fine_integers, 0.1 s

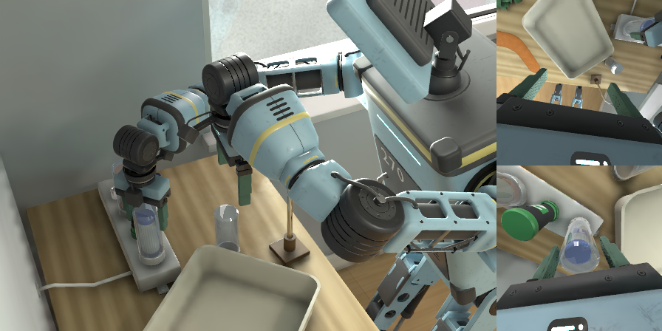R 608 -217 171, 0 0 -100, -74 67 0, 73. L 468 0 426, 0 0 -100, 0 -100 0, 110. Base. Camera 729 874 1201, -24 -73 -63, -95 32 -1
60812,-21689,17133,-12723,28694,4,7267,46761,-34,42638,31399,31,14,11000,0,0,0

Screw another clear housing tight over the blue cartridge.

60911,-21690,17133,-18213,25617,-106,7267,46772,-39,42615,31398,31,9,11000,5,0,0
